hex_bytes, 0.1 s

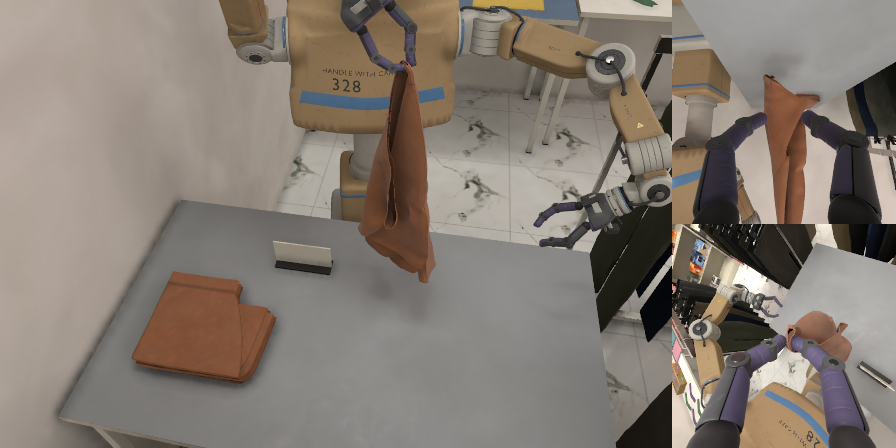R 102 486 814, 60 76 -24, -79 52 -32, 0, tips 0 -5 147, 0 12 148. L 430 905 776, -79 61 4, -6 0 -100, 39, tips 0 28 146, 0 -27 147. Base. Camera 1177, -3 74 67, 100 4 0

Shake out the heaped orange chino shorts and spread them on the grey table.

8118187FA7CC8308DAFFF800800800800800800800800800800800800AF5800800800800800800800800800
